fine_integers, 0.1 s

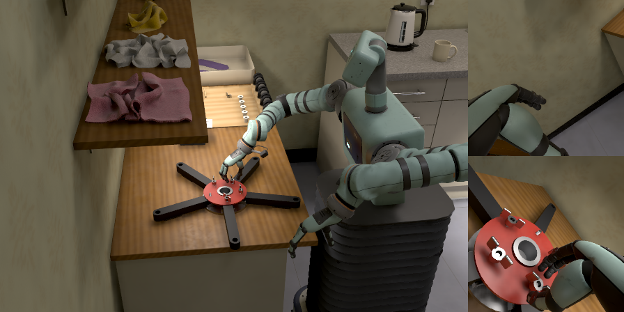R 478 -180 67, 0 0 -100, 98 20 0, 29, tips 13 18 104, 20 60 105, 6 60 105. L 361 470 311, 0 0 -100, -98 -18 0, 81, tips 13 10 103, 18 -89 104, 3 -90 105. Base. Camera 639 1326 1123, -9 -84 -54, -99 11 0
47758,-17994,6703,19846,24317,-45,2918,1272,1821,10433,2034,6041,10504,577,5958,10498,36053,46995,31106,24099,-20133,-41,8060,1271,1036,10330,1781,-8905,10425,341,-8955,10525,0,0,0

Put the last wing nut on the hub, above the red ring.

47713,-17965,7359,19847,24310,-55,2901,1229,1789,10428,2032,6050,10505,572,5932,10517,36041,46994,31109,24101,-20136,-50,8060,1268,1027,10333,1784,-8899,10428,340,-8948,10526,-1,18,0
